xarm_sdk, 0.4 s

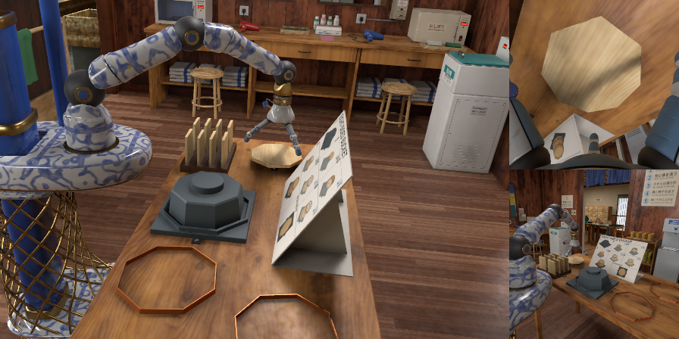R 647 127 72, -1 0 -100, 100 0 -1, 142, tips 0 -109 127, 95 55 129, -95 55 129. Base. Camera 451 -1262 684, 8 89 -45, 100 -6 5
arm.set_servo_cartesian([647.0, 127.1, 71.5, -179.6, 0.1, 90.3])
arm.set_gripper_position(850)
arm.move_thumb(0.0, -108.9, 127.1)
arm.move_index(95.0, 54.7, 129.0)
arm.move_middle(-95.0, 54.7, 129.0)
base.move(0.0, 0.0, 0.0)

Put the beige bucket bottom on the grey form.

arm.set_servo_cartesian([646.3, 127.3, 29.1, -180.0, -0.2, 90.8])
arm.move_thumb(0.0, -95.1, 138.0)
arm.move_index(81.7, 47.3, 138.8)
arm.move_middle(-81.8, 47.4, 138.7)
base.move(-0.1, 0.0, 0.0)
